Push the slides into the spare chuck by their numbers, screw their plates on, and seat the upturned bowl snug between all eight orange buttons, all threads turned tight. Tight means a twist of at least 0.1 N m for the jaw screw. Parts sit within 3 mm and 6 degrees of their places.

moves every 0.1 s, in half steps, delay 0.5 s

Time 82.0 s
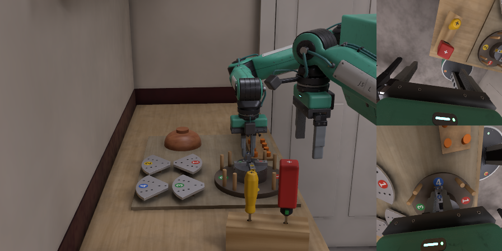C519 R548642587501600502600499501016e554593679 L566593482500600500493500600110e635577433

R503496472
R501496474
R501494480
R501494488
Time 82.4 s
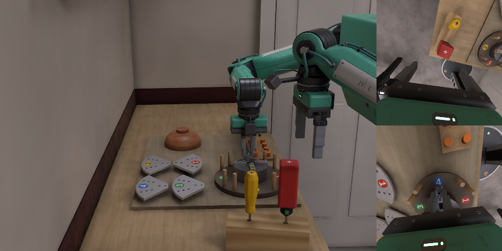C519 R548642586501600501600499501016e554593678 L566593482500600500493500600110e635577433

R502494494
hold
hold
R502496502500500500516
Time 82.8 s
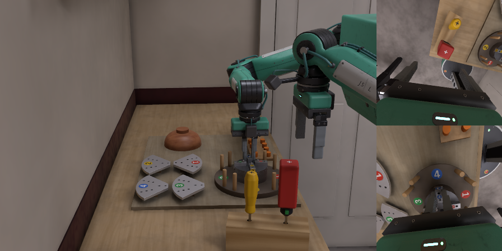C519 R548642580501600501600499501016e552593672 L566593482500600500493500600110e635577433

hold
hold
hold
hold
hold
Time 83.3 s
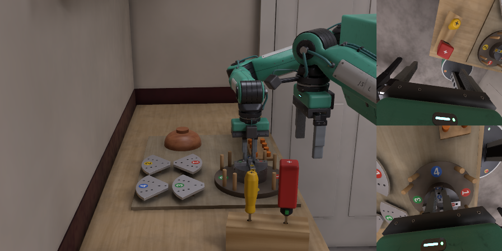C519 R548642579501600501600499501016e552593670 L566593482500600500493500600110e635577433

hold
R502478502500500500540
R498458504500500500540
R481452511500492500540
R455458522500480500540
R424472538500466500533
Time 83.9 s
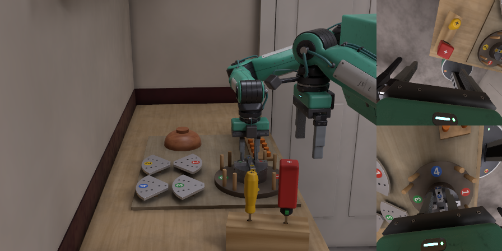C519 R548641578501600501600499501032e552593670 L566593482500600500493500600110e635577433

R400486549498454502500
R389498554498450502500
R389504554500448502500
R391514552500448502500
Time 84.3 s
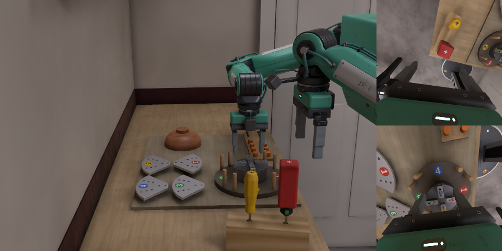C519 R546634579501600501600499503077e551589671 L566593482500600501493499600110e635577433

R400526549498450502500
R428546538498460502500
R457558522500472502500
R481552511500484502500
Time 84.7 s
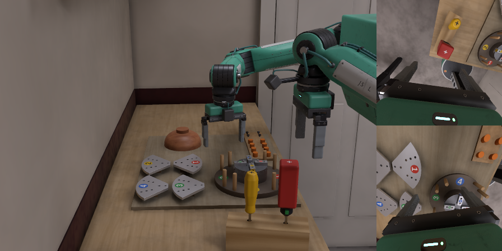C519 R525631589501600501594499534110e550583677 L566593482500600500493500600110e635577433

R494536504500494500500
R502520502
R504508500
R502502502500500502500
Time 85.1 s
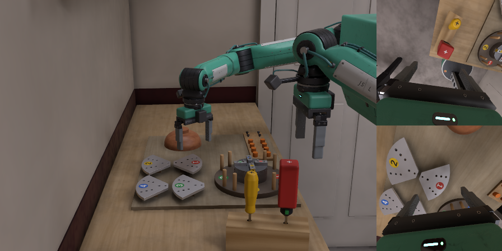C519 R504637599500600500576500565110e551581679 L566593482500600500493500600110e635577433

hold
hold
hold
hold
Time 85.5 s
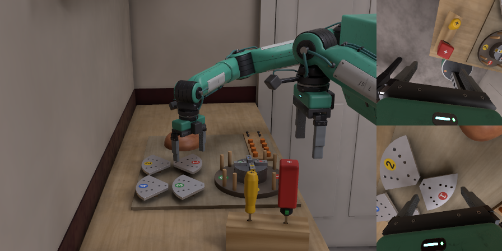C519 R501646600501600500571500571110e551585678 L566593482500600500493500600110e635576433

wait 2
R502510500
R502524498
R502526500
R502522502
R502512502
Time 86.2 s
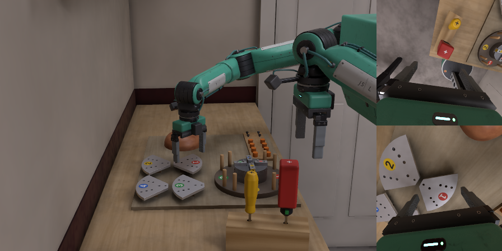C519 R501647600500600500571500571110e551585678 L566593482500600500493500600110e635577433

hold
hold
hold
hold
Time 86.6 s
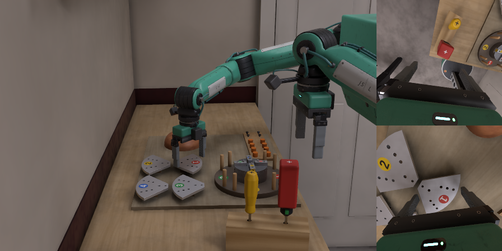C519 R501652599500600500571500570110e551587677 L566593482500600500493500600110e635577433

R502498502500500500482
hold
hold
hold
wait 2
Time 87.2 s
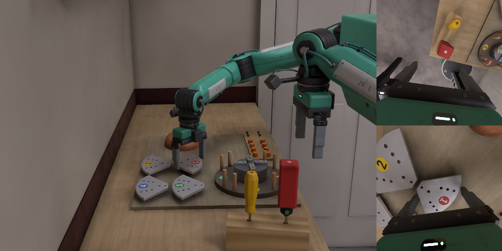C519 R501653599500600500571500571110e552588677 L566593482500600500493500600110e635577433

hold
R500478504
R504452504
R516420505
R536402506
R573408508e504474536
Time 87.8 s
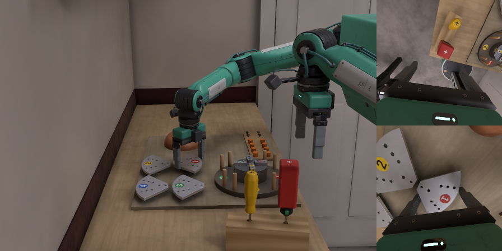C519 R501653599500600500571500571101e552588677 L566593482500600500493500600110e635577433

R609432508
R628462499
R636482487
R637496471
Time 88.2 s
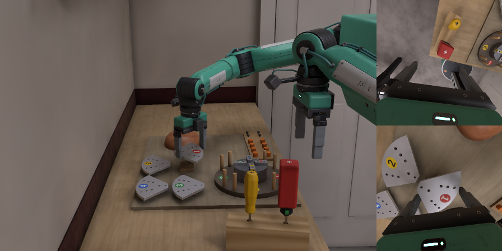C519 R503640600500600500571500571100e551583679 L566593482500600501493499600110e635576433

R634502459
R627506445
R619508436
R603510435
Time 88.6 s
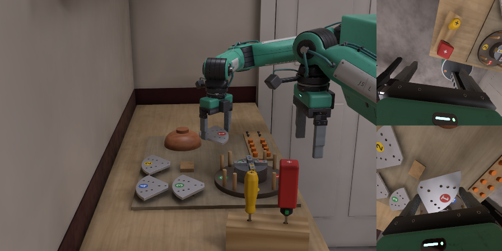C519 R523628600499600500571501571100e553579688 L566592482500600500493500600110e635577433

R581512442
R552516459
R527520477498500500500
R512516491
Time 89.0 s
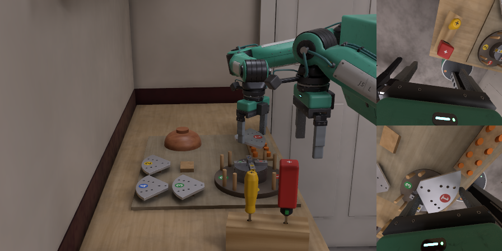C519 R551628591499600500571500570100e552583683 L566593482500600500493500600110e635577433

R504508500
R500502502
hold
hold
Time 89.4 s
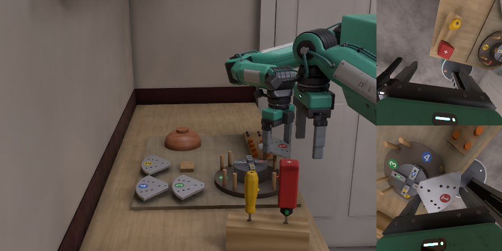C519 R569632578500600501571500571100e550587668 L566593481500600501493499600110e635577433

hold
hold
hold
hold
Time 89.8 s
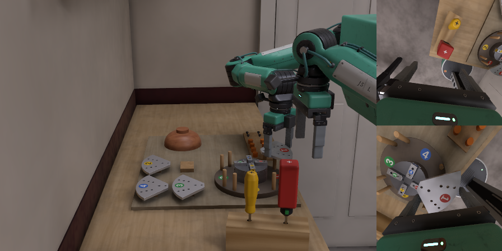C519 R570635577500600500571500571100e550589667 L566593482500600500493500600110e635577433

R491500488498506498500
R483502475496512494500
R480504471496512494500
R485506475496510496500
R493508486496506498500
R498510498
R500510502
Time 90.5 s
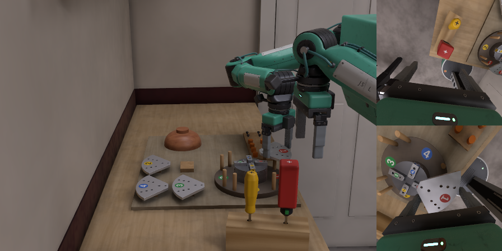C519 R568635575501600499573500568100e550589667 L566592482500600500493500600110e635577433

R502510502
hold
hold
hold
